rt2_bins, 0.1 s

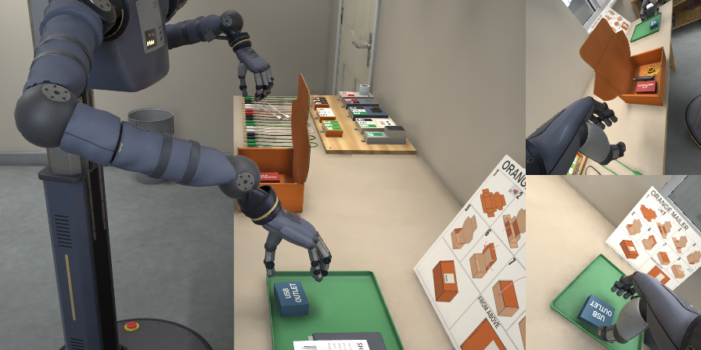R 522 -357 921, 0 0 -100, 95 33 0, 66, tips 15 6 125, 21 87 126, 4 88 126, -13 88 121, -27 86 110. L 272 375 1038, 0 1 -100, -85 53 0, 38, tips 15 -20 124, 21 -74 125, 4 -74 125, -13 -74 122, -27 -76 109. Base. Camera 642 -1271 1505, -18 90 -40, 98 21 3

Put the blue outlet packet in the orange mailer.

0 128 128 128 128 128 128 80 128 128 128 128 128 128 128 128 128 128 128 128 128 128 128 128 128 128 128 128 128 154 128 128 128 128 128 128 128 128 128 128 128 128 128 128 128 128 128 128
